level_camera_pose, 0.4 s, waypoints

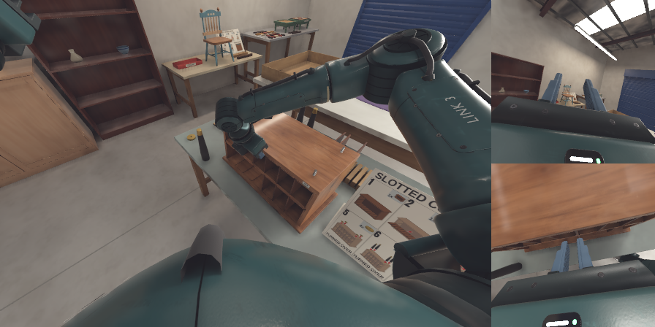R 42 382 401, 38 87 32, 64 0 -77, 16. L -346 -19 356, -8 -46 89, 100 0 9, 42. Base. Head -11 47. Camera 648, 0 73 68, 100 0 0
R510596350538587532564500423016 L413495339492454589600500509042 B500500500 E500500

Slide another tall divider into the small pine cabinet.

R530586358538587532564500423016 L414495339492454589600500508042 B499500500
